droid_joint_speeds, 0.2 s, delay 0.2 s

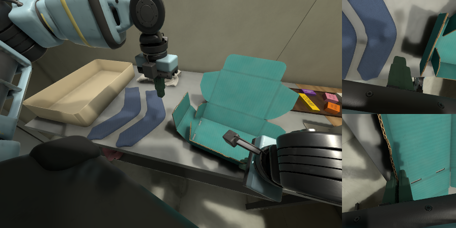R joints 145 29 -106 133 78 -78 13, 425 -87 850, 36 2 -93, 93 4 36, 3. L joints 152 50 -101 110 111 -91 61, 479 228 953, 1 -6 -100, 4 -100 6, 0. Torso joints 290. Base. Head 30 47. Camera 218 40 1190, 59 34 -73, 50 -87 0

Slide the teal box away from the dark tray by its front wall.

[-0.04, -0.48, 0.14, -0.14, 0.07, -0.10, 0.33, 1.00, 0.00, 0.01, 0.00, 0.01, 0.00, 0.00, 0.00, 1.00, 0.000, 0.000, 0.000, 0.00, 0.00, 0.00]
